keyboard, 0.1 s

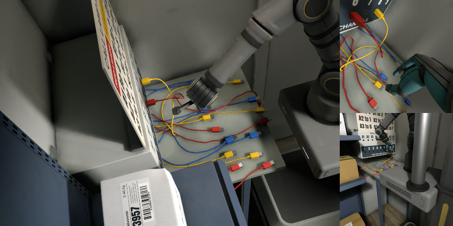R -61 904 592, 3 100 -4, -14 5 99, 15, tips 12 20 104, 13 59 106, 6 36 62. Base. Camera 1883, -14 84 53, 99 17 0

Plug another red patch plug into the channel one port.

> f17 s3 i1 l3
